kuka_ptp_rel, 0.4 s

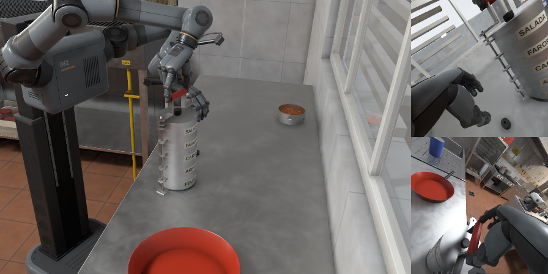R joints 135 22 -116 67 131 -111 149, 569 -36 313, -1 1 -100, -16 -99 -1, 45, tips 17 6 124, 27 88 125, 6 45 64, -14 43 56. L joints 66 86 -60 136 -139 63 -100, 512 141 148, 34 -6 -94, -94 3 -34, 47, tips 17 -15 124, 26 -78 125, 6 -79 125, -15 -79 121. Torso joints 672. Base. Camera 1217 -935 764, -45 75 -47, 85 53 3

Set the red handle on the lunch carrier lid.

R: PTP_REL {A1 -0.61, A2 -0.11, A3 -0.20, A4 0.95, A5 0.14, A6 1.07, A7 1.74}
R: GRIP(29.6)
L: GRIP(47.1)
